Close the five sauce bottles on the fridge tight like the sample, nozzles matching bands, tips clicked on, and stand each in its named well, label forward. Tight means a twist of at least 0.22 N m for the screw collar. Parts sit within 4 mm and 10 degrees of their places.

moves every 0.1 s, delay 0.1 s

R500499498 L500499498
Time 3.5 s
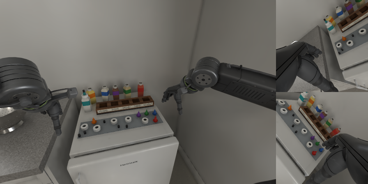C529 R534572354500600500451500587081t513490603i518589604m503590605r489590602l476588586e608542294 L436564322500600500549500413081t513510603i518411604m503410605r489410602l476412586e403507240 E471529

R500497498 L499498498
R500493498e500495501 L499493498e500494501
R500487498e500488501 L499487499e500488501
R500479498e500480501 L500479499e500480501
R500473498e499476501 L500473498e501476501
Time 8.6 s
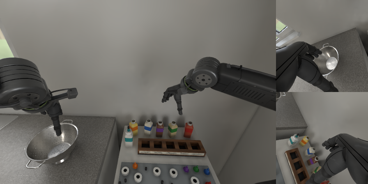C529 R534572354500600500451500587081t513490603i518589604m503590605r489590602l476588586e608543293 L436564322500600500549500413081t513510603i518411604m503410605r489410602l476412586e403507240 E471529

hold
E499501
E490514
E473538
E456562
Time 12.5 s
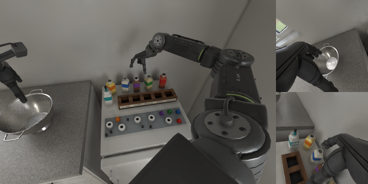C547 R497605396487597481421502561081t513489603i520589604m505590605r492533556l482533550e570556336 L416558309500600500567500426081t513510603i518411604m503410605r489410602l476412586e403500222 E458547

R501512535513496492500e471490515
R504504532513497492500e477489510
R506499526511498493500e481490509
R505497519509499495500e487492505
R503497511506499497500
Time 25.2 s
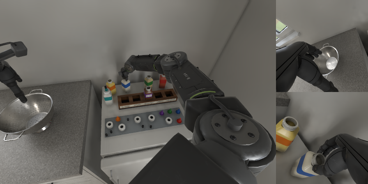C547 R476639415500600500450500587024t513520604i520556605m505556605r492534548l482535543e534564343 L417557309500600500567500426081t513510603i518411604m503410605r489410602l476412586e403500222 E458547

R500498498500504500500t500499500i500501500m500501500r500499500
R500499497500507500500t500499500m500501500
R500499497500523500500t500498500i499502500m500502500
R500499497500542500500i500502500m500502500
R500498498501557499500t500495500i500506500m500507500r500500501l500500501
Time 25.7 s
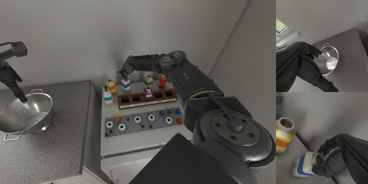C547 R476639415500600499473501596030t513517605i520559605m506559606r492534548l482535543e531563343 L417557309500600500567500426081t513510603i518411604m503410605r489410602l476412586e403500222 E458547

R500498499501563499500t500494500i500508500m500509499r500500502l500500502
R500498498501549499500t500496500r500501504l500500503
R500498497501528499500i500503500m500503500r500500503l501498504
R501498497501511499500l500499503
Rm500499500r500500502
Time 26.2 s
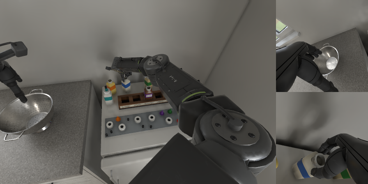C547 R476638415500600500532500595043t513512605i520567605m506568605r492534552l482534547e519566341 L417558309500600500567500426081t513510603i518411604m503410605r489410602l476412586e404500222 E458547

Rr500500502l500500501
Rt500502500i500498500m500498500r500500503l501499502
R500499497500499500500t500505500i500495500m500495500
R501499497500498500500t500505500i500495500
R501499497500499500500t500505500i500495500m500495500
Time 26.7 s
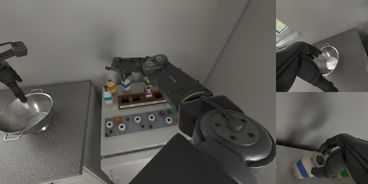C547 R476638415500600500533500594035t513516605i520562605m506563605r492534555l482533550e518566341 L417557309500600500567500426081t513510603i518411604m503410605r489410602l476412586e403500222 E458547

Rt500505500i500494500m500495500
R501499498500501500500t500504500i500494500m500495500
Rt500505500i500494500m500495500
Rt500501500i500498500m499500500
Rt500508498i499496499m500498499
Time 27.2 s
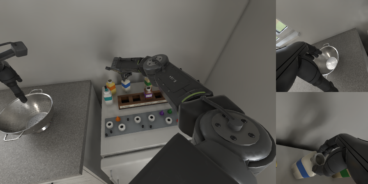C547 R476638415500600500533500594027t513519605i520557606m505559605r492534555l482533550e518566341 L417557309500600500567500426081t513510603i518411604m503410605r489410602l476412586e403500222 E458547

Rt501515496i499493498m500495498r500500498l500500498
Rt501519494i499490497m500492497
R501496498r500500497l501500498
R501493498t501518495i498489497m499491497l501500498
R501486495500493500500r500500498
R500480491500485500500t502518495r500500498l500500498
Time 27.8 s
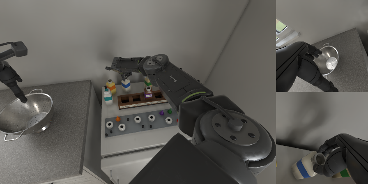C547 R476638415500600500533500594024t512521604i520557606m505558605r492534552l483533547e520565341 L417557309500600500567500426081t513510603i518411604m503410605r489410602l476412586e403500222 E458547

R500475485500471500500
R501472480500459500500r500500498l500500498e551476508
R501472476500450501500e556477504
R501475473499446501500r500501498l500501498e551480500
R501480473499444501500e542487498
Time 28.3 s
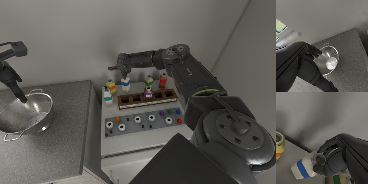C547 R476628408501600500482500598024t512521604i520557606m505558605r492533549l483533545e541555344 L417557309500600500567500426081t513510603i518411604m503410605r489410602l476412586e403500222 E458547

R500486473499444501500
R500492474500444501500r499501499l500501499
R499495474500444501500
R500497476500448501500
R500497478500452502500
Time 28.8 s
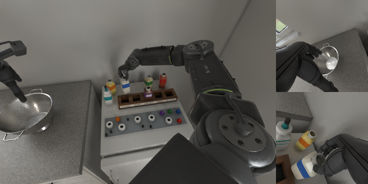C547 R476624397502600500416501554024t512521604i520557606m505558605r491535548l482534543e552555343 L416557309500600500567500426081t513510603i518411604m503410605r489410602l476412586e403500222 E458547

R500498480500456502500
R499498480499457501500r500501499l500501500
R499499478499454501500e478511503
R499499476499451501500
R499498477500453501500
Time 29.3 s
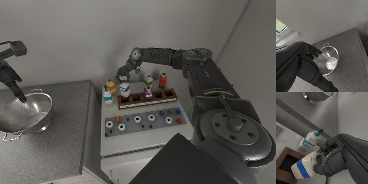C547 R477625389501600500401501489024t512521604i520557606m505558605r491536547l482535543e548561343 L416557309500600500567500426081t513510603i518411604m503410605r489410602l476412586e403500222 E458547

R499499480500458501500
R499498485500469500500
R500498489499479500500
R500498493
hold
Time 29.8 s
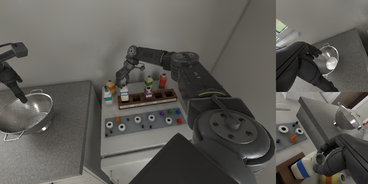C547 R477625383500600500419500442024t512521604i520557606m505558605r491536547l482535543e540564343 L417558309500600500567500426081t513510603i518411604m503410605r489410602l476412586e403500222 E458547

R500498497500499500500
hold
R500498498
hold
R500500498
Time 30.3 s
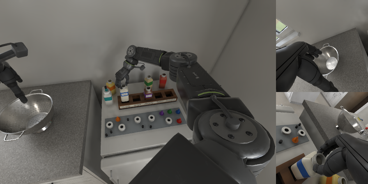C547 R476625382500600500420499440024t512521604i520557606m505558605r491536547l482535543e539564343 L417558309500600500567500426081t513510603i518411604m503410605r489410602l476412586e403500222 E458547

R500502497500501499500
R500503497
R499504497501501500500
R499508497501501500500
R500513497
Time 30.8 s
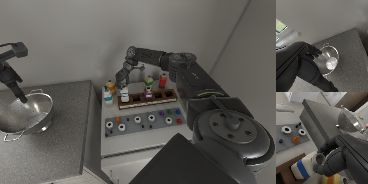C547 R476627382500600500419500441024t512521604i520557606m505558605r491536547l482535543e539565343 L417558309500600500567500426081t513510603i518411604m503410605r489410602l476412586e403500222 E458547

R500519497
R500522498
R500520498
R500513498
R500506497
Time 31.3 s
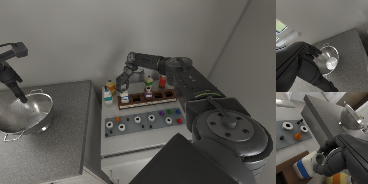C547 R476636382500600500419500442024t512521604i520557606m505558605r491536547l482535543e536569342 L417558309500600500567500426081t513510603i518411604m503410605r489410602l476412586e403500222 E458547

hold
hold
hold
hold
R500500499500499500500t501511497i499493498m500495498
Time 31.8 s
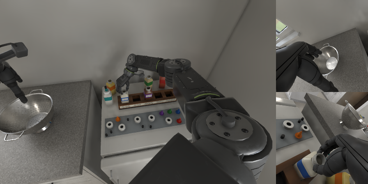C547 R476637382500600500419500442024t512521604i520556606m505557605r491536547l482535543e536570342 L417558309500600500567500426081t513510603i518411604m503410605r489410602l476412586e403500222 E458547

Rt500502500i500499500m500499500
R500499498500498500500t500499500i500501500m500501500
R500497498t500499500i500502500m500502500
R500488498500500500500t500499500i500502500m500502500
R499479500500503500500t500498500i500503500m500503500e505487503
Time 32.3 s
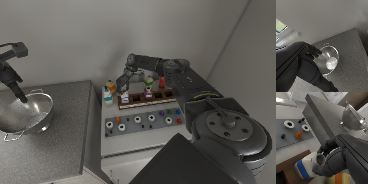C547 R476637382500600500420500440028t512518605i520558606m505559605r491536547l482535543e535570342 L417558309500600500567500426081t513510603i518411604m503410605r489410602l476412586e403500222 E458547

R494477505500512500500t500494500i500508500m500507500r500500501l500499502
R487482511500522500500t500492500i500510500m500509500r500499503
R479490519500535500500m500506500r500497504l501498504
R473496525500546500500i500503500r500499505l500499502
R470499528501552500500m501501500l501498503
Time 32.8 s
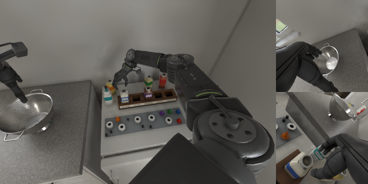C547 R471630387501600499406501466046t512510605i520569606m505568605r492534551l482534546e538565343 L416558309500600500567500426081t513510603i518411604m503410605r489410602l476412586e403500222 E458547

R469500530501555501500r500500503e488491503
R468502529502555501500l501499502
R468504530502555501500r500500502
R468504528502554501500l500500501
R470503527502551501500
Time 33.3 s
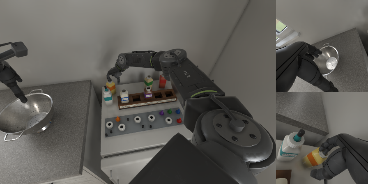C547 R458632400501600499410502544047t512509605i520569606m506569605r492534555l482532549e532562344 L416558309500600500567500426081t513510603i518411604m503410605r489410602l476412586e403500222 E458547

R475501522502540501500l500501501
R482500516502529500500
R490499508502516500500
hold
R500499499
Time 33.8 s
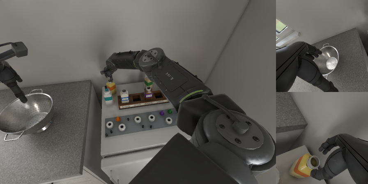C547 R450633408500600499442500581047t512509605i520569606m506569605r492534555l482533550e514560341 L417558309500600500567500426081t513510603i518411604m503410605r489410602l476412586e403500222 E458547

hold
hold
hold
hold
R501506497t501505500i500495500m500495501
R501513497
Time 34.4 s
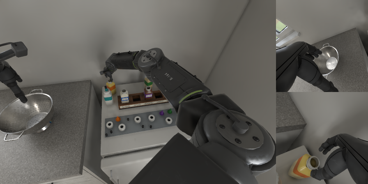C547 R450633408500600500442500581047t512509605i520569606m506569605r492534555l482533550e514560341 L417558309500600500567500426081t513510603i518411604m503410605r489410602l476412586e403500222 E458547

R501516497t500505500i500495500m500495500
R501513498t500504500i500494500m500494500
R501508497t500504500i500494500m500494500
Rt500504500i500493500m500494500
Rt500505500i500493500m500494500
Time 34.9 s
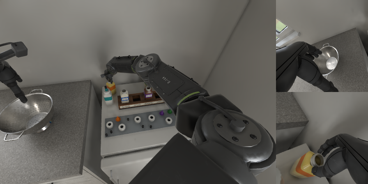C547 R450639408500600500442500581030t513517605i520559606m506559606r492534555l482533550e512565339 L417558309500600500567500426081t513510603i518411604m503410605r489410602l476412586e403500222 E458547

Rt500505500i500493500
Rt500505499i500497499m500497499
Rt501512497i499495498m499495497r500500498l500500499
Rt501519495i498492497m499492496l500500498
R501498498500503500500t501519495i498491497r500500497l501500498
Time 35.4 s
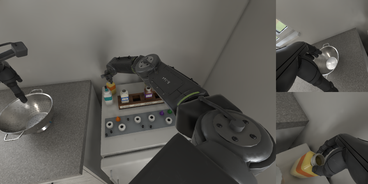C547 R450639408500600500442500581025t513519605i520556606m505556605r492534554l482533549e511565339 L417558309500600500567500426081t513510603i518411604m503410605r489410602l476412586e403500222 E458547

R501498497500515500500t501519495i499489497m500490497l501500498
R501498497500528500500i499489497r500500498l501500498
R500498497500538500500t502519495r500500498l500500498
R500498498501540500500r500500498l500500498
R500498498501530500500
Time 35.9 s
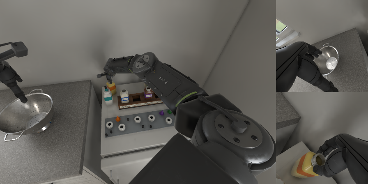C547 R450639408500600499471501596023t511519604i521555606m505556605r492534551l482533546e505564338 L417558309500600500567500426081t513510603i518411604m503410605r489410602l476412586e403500222 E458547

R500498498t504519495r500500498l500500498
hold
hold
Rr500501499l500501499
hold
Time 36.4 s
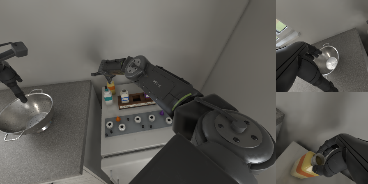C547 R450639408500600500490500600023t513519605i521555606m505555605r492534549l482533544e502565336 L417558309500600500567500426081t513510603i518411604m503410605r489410602l476412586e403500222 E458547

hold
R501498497
R502498496m500492497r500501499l500501499
hold
hold
hold
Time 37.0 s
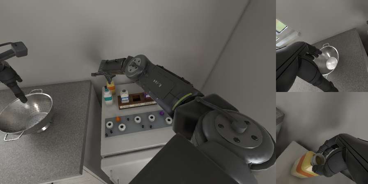C547 R450639408500600500490500600024t513519605i521555606m505555605r492535547l482535542e503564336 L417558309500600500567500426081t513510603i518411604m503410605r489410602l476412586e403500222 E458547

R501498498500499500500t501515497i498492498m500494498
R501498498500498500500t500505499i499497499m500498499
R501498498500497500500t500499500i500501500m500501500
R502498497500494500500t500499500m500501500
R502498497500479500500t500499500i500502500m500502500
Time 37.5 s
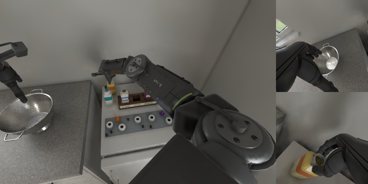C547 R450639408500600500487500599027t513517605i520556606m506557606r492535547l482535542e504564337 L417558309500600500567500426081t513510603i518411604m503410605r489410602l476412586e403500222 E458547

R501499497500463500500t500498500i500502500m500502500
R501498498500454500500t500495500i500507500m500507500r500500501l500500501
R502498498501453501500t500493500i500510500m500509500r500498503l500499503
R502498499501463501500t500497500i500508500r500499505l500498505
R502499499501478501500i500503499l500499503
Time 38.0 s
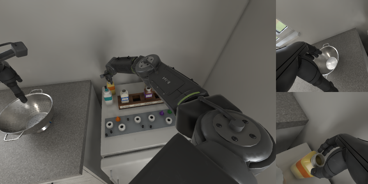C547 R450638408501600500435500576043t513511605i520566606m506566606r492534550l482534545e512567339 L417558309500600500567500426081t513510603i518411604m503410605r489410602l476412586e403500222 E458547

Rr500500502
Rr500500502l501500501
Rr500500503l501499503
Rt500501499m500499499
R501498496500499500500t500505499i499495500m500494499l500500502
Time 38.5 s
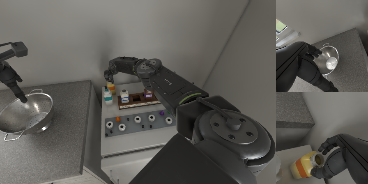C547 R450639408500600500429500570042t513512605i520566605m506567605r492534555l482533549e512569339 L417558309500600500567500426081t513510603i518411604m503410605r489410602l476412586e403500222 E458547

R501498495t500505500
R500498495t500504500i500495500m500495500
Rt500504500i500496500m500496500
R500498496500501500500t499504500i500496500m500496500
Ri500496500m500496500
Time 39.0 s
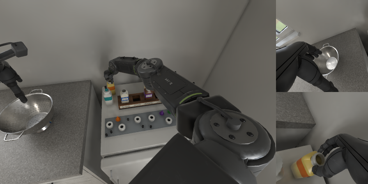C547 R450639408500600500428500570028t513518604i520559605m506559605r492534555l482533550e513568339 L417558309500600500567500426081t513510603i518411604m503410605r489410602l476412586e403500222 E458547

R501498497t500499500i500496500m500496500
Rt501504500i500499500m500499500
Rt501512497i499497499m500497498r500500498l500500498
Rt502519495i499494498m499494497
R501495497i499492498m499492497r500500498l501500498
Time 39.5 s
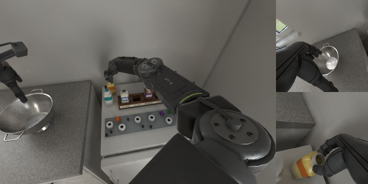C547 R450639408500600500429500570025t513521604i520558605m505558605r492534554l482533548e513568339 L417558309500600500567500426081t513510603i518411604m503410605r489410602l476412586e403500222 E458547

R501490497i499491498m500491497r500500498l501501498
R507479497500503500500t501516496r500500498
R518468496500508500500r499500498l500500498
R535458494500516500500r499500498l500500498e551459515
R553455491500524500500e563457512
